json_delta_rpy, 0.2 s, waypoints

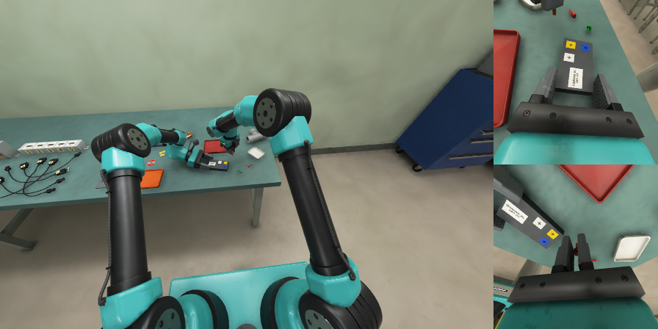R 700 7 77, 4 4 -100, 73 -69 0, 11. L 668 128 26, -21 -90 -37, -97 22 0, 59. Camera 48 -9 698, 65 -7 -75, -11 -99 0

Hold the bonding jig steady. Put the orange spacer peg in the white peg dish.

{"right": {"position": {"x": 14.5, "y": -51.1, "z": 0.2}, "rotation": {"roll": 0.0, "pitch": 0.0, "yaw": 4.5}, "grip": 0.00}, "left": {"position": {"x": 0.0, "y": -0.1, "z": 0.1}, "grip": 0.48}}
